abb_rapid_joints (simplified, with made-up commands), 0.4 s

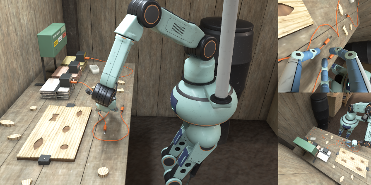R joints -34 51 98 134 -68 36, 423 104 881, 2 -75 -66, -85 -36 38, 28, tips 0 -22 147, 19 11 146, -19 11 146. Torso joints 310. Base. Camera 314 1182 1529, -3 -88 -47, -100 2 3
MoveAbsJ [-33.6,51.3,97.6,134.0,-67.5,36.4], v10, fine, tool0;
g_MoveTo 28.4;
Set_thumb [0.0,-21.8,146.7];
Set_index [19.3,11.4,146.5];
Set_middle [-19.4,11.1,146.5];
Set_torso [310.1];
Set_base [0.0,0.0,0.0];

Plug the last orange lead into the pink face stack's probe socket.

MoveAbsJ [-29.8,48.7,102.1,130.5,-65.2,37.1], v150, fine, tool0;
g_MoveTo 2.8;
Set_thumb [0.0,-11.5,143.6];
Set_index [8.6,5.2,142.4];
Set_middle [-8.2,4.8,142.4];
Set_base [0.0,-0.1,0.0];
